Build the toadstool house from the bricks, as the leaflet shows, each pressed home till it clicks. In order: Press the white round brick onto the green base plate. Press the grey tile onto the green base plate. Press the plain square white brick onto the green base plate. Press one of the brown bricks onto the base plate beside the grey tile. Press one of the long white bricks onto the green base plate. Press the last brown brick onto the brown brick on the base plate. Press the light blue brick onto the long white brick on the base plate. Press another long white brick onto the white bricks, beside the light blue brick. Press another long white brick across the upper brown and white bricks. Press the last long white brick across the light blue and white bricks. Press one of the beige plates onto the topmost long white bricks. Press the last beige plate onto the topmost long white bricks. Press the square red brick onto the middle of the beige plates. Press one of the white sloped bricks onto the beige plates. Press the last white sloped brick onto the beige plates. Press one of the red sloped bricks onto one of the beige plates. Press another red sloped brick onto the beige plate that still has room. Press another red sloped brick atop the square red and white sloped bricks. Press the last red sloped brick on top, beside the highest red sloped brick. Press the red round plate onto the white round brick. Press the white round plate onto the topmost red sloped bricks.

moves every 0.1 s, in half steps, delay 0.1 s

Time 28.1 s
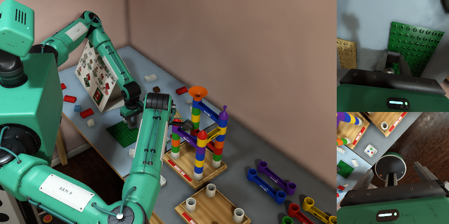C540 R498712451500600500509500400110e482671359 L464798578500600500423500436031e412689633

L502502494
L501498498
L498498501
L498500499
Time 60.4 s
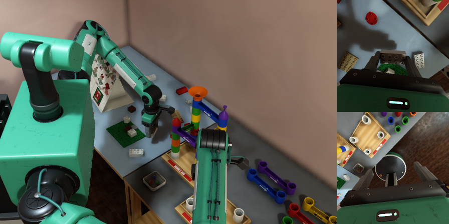C540 R533712414500600500509500400110e518671323 L486786556501600500464500407065e419683599

L424504517500434502500
L421506515500434500500e432482490
L421504515500434500500e425484485
L427506512500434500500
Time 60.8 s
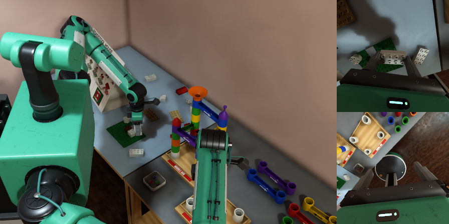C540 R533713414500600500509500400110e518671323 L470787560500600500514500401065e403678597

L435512510500438500500
L452518506500450500500
L470518504500462500500
L486512501500480502500
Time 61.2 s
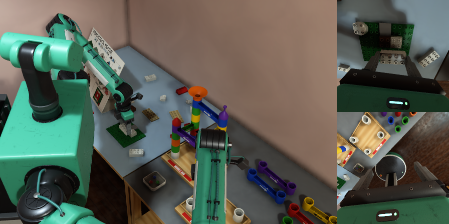C540 R533712414500600500509500400110e518671323 L456790563500600500556500417065e392675594

L496502499500494500500
L498498498
hold
hold
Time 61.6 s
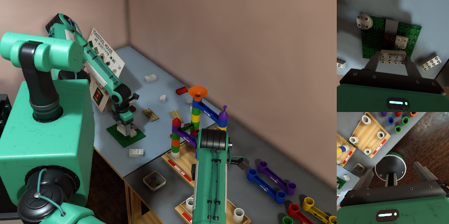C540 R533712414500600500509500400110e518671323 L454791563500600500563500423065e392675594

hold
L500502500500512500500
L500506502500524500500
L500516500500518500500
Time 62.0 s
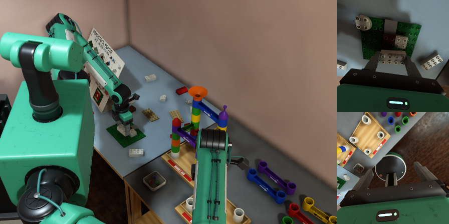C540 R533712414500600500509500400110e518671323 L454792564500600500558500419065e392675594

L500526500
L502524500
L504514499
L502506502
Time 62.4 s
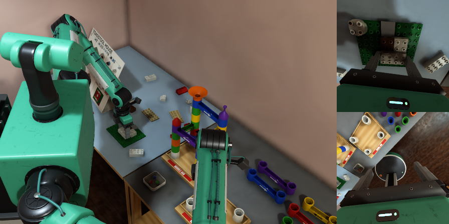C540 R533712414500600500509500400110e518671323 L455797564500600500554500416065e397676596

L497502503502500500500
L498500498
L501500496
L500500498
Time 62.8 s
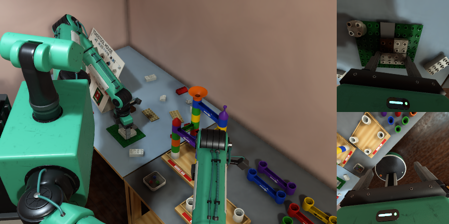C540 R533712414500600500509500400110e518671323 L455798564500600500554500416065e398677596

L498500500
L498502500
L498506498
L498520498
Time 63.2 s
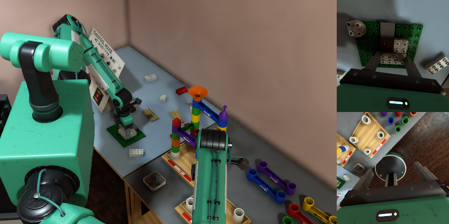C540 R533712414500600500509500400110e518671323 L455798564500600500554500416065e398677596

L498534498
L498532498
L497530497
hold
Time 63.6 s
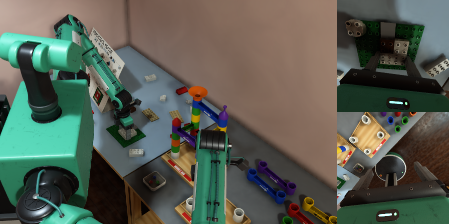C540 R533713413500600500509500400110e518671323 L455799564500600501555501417064e400677597

hold
L497514497
L497500497
L498498498
L497498497498502500510
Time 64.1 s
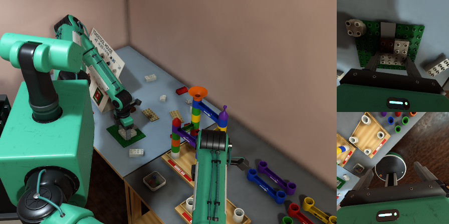C540 R533713414500600500509500400110e518671323 L455799564500600501555501416064e400677596

L497496497
hold
L498498498
L498494498
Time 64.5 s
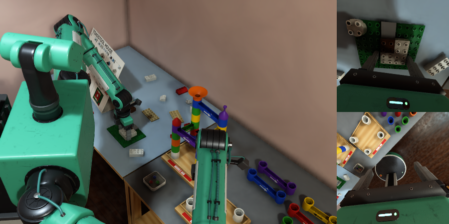C540 R533712414500600500509500400110e518671323 L455799564500600500554500416074e400677596

L500462498
L500432500
L500434510500496500500
L504454526500494500536
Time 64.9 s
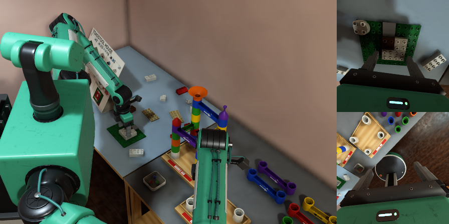C540 R533712414500600500509500400110e518671323 L455792564500600500554500416074e393674595

L513474552500492500500
L520488573500492500500
L524498583500492500500
L523504585500492500500
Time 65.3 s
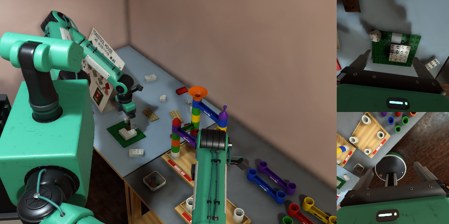C540 R533712414500600500509500400110e518671323 L458785575500600500558500419110e388671593

L522506583502492500500e511514506
L520506584502492500500
L517508580502492500500
L513512571500492500500
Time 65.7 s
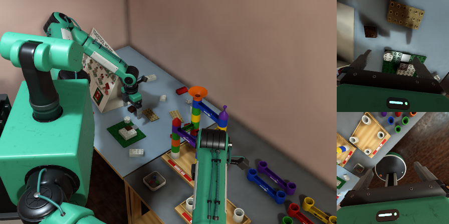C540 R533712414500600500509500400110e518671322 L463786594500600500563500423110e391673594

L509518549500492498500
L504522530502492500500
L501514512502494500500
hold
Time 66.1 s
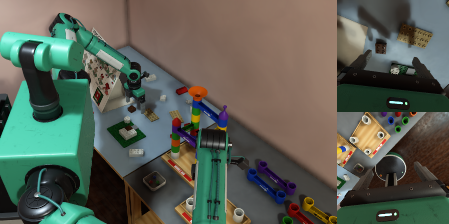C540 R533712414500600500509500400110e518671322 L465790605500600499567500426110e396675595

L498496498
hold
hold
L500498498
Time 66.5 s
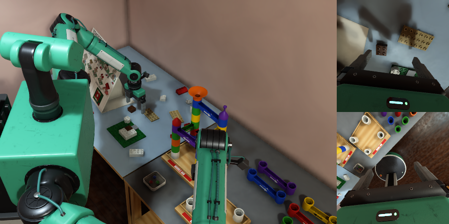C540 R533712414500600500509500400110e518671322 L465791606500600500569500427110e396675595

L500506500500498500500
L500518502500492500500
L500530502500490500500
L498538500
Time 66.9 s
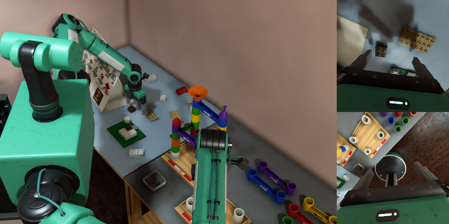C540 R533712414500600500509500400110e518671322 L466793607500600500571500429110e398675596

L498534498
L500518498
L498506498
hold
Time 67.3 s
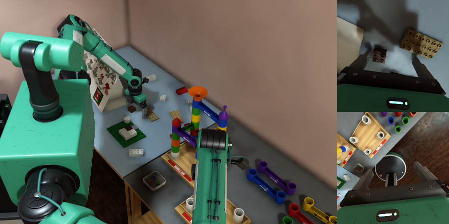C540 R533712414500600500509500400110e518671322 L466800607500600500572500431110e403677597

hold
L500496498500500500460
L500498498500500500460
L500498498502500500460
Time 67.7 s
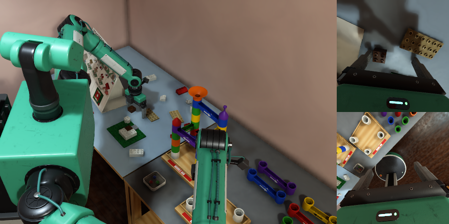C540 R533712414500600500509500400110e518671322 L466800607500600500572500431095e403677597

L498498498502500500460
L498496498500500500460
L500496498500500500474
L500498498
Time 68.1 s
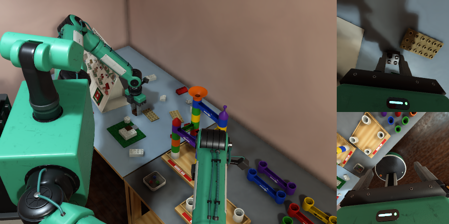C540 R533712414500600500509500400110e518671322 L466800607500600500572500431031e403677597

hold
L498492498
L498464498
L499436494e455486489
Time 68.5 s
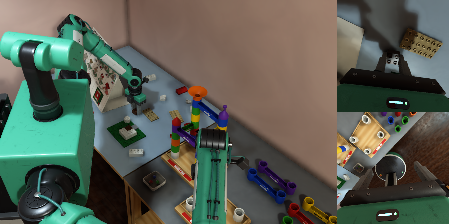C540 R533712414500600500509500400110e518671322 L466800607500600500572501431030e403677597

L495434478500502500500e452488488
L493448459500506500500
L490466437500506500500
L487482419498506500500
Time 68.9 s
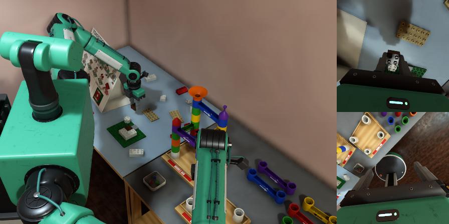C540 R533712414500600500509500400110e518671322 L465787601500600501570500429030e393674595

L481492412498506500500
L479496412500506500500
L478504419500506500500e500502500
L480514427500506500500e505508503
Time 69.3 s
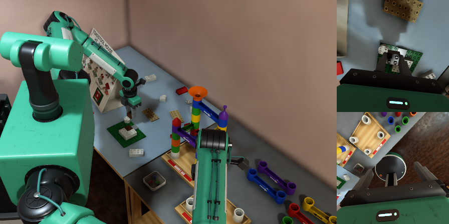C540 R533712414500600500509500400110e518671322 L461786582500600501567501426030e390672594

L486522446500508500500
L491524467498506500500
L495516485498504500500
L497504495
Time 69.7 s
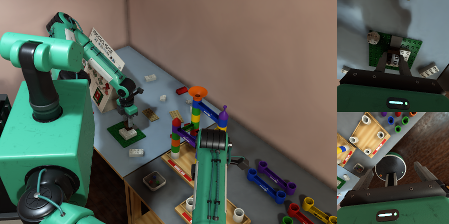C540 R533712414500600500509500400110e518671323 L459790573500600500564500423030e393673594

hold
hold
hold
L499506496502502500500
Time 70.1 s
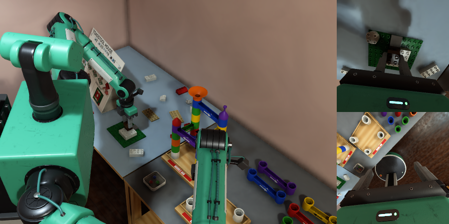C540 R533712414500600500509500400110e518671323 L459791572500600500563500422030e393674595

L499512494502504500500
L502510498
L502504502
L500500498
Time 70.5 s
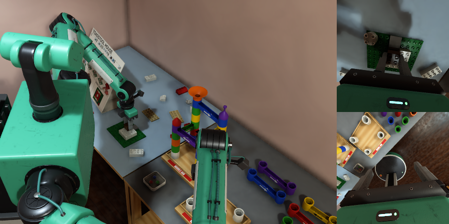C540 R533712414500600500509500400110e518671323 L459793572500600500562501421030e396674595

L495498495
L498498498
L502500502
L502500500
